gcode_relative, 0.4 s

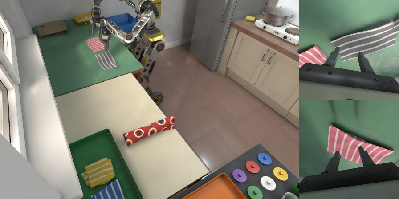R 409 -178 75, 20 -5 -98, -57 81 -16, 53. L 404 91 75, 20 6 -98, 52 84 16, 53. Base. Camera 765 1511 919, -33 -61 -72, -88 48 0

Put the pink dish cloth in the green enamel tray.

T1 G91 G1 X12.0 Y23.6 Z-5.3 A2.2 B4.8 C-15.1 S59.2
T2 G91 G1 X12.5 Y39.9 Z-5.6 A-2.5 B4.9 C15.3 S60.4
